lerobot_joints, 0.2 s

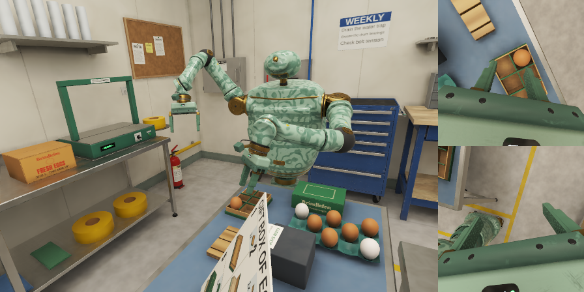R joints 10 146 -10 119 162 -50 172, 436 -365 246, 30 15 -94, 43 -90 -1, 110. L joints 84 11 -63 74 97 -105 -136, 615 4 114, 25 -26 -93, -71 -71 1, 50. Torso joints 277. Base. Camera 1289 284 501, -83 -46 -31, -47 88 -6
{"right_j1.pos": 10.2, "right_j2.pos": 145.8, "right_j3.pos": -9.8, "right_j4.pos": 118.8, "right_j5.pos": 162.0, "right_j6.pos": -49.9, "right_j7.pos": 172.4, "right_grip.pos": 100, "left_j1.pos": 84.3, "left_j2.pos": 10.7, "left_j3.pos": -63.5, "left_j4.pos": 73.9, "left_j5.pos": 97.1, "left_j6.pos": -104.7, "left_j7.pos": -136.2, "left_grip.pos": 46, "t1.pos": 277.4, "forward.pos": 0.0, "left.pos": 0.0, "turn_left.pos": 0.0}

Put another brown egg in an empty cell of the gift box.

{"right_j1.pos": 10.2, "right_j2.pos": 145.9, "right_j3.pos": -9.8, "right_j4.pos": 118.8, "right_j5.pos": 161.9, "right_j6.pos": -49.9, "right_j7.pos": 172.4, "right_grip.pos": 100, "left_j1.pos": 86.0, "left_j2.pos": 17.3, "left_j3.pos": -63.6, "left_j4.pos": 79.1, "left_j5.pos": 99.9, "left_j6.pos": -108.1, "left_j7.pos": -126.1, "left_grip.pos": 46, "t1.pos": 277.4, "forward.pos": 0.0, "left.pos": 0.0, "turn_left.pos": 0.0}
